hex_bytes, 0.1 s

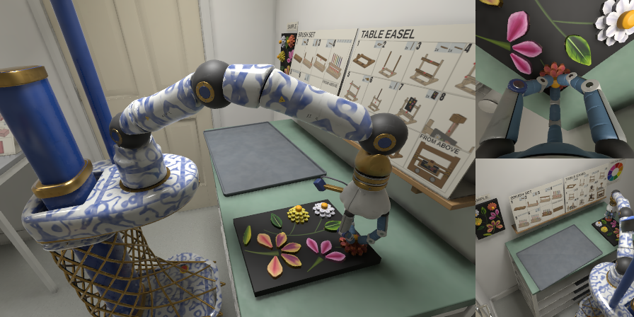R 243 421 363, 0 100 -1, 88 0 47, 9, tips 0 -11 145, 11 6 145, -12 7 145. Base. Camera 470, -3 49 87, 100 6 0

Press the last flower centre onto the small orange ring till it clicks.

800800800800800800CE3800800800800800800800800800800800800
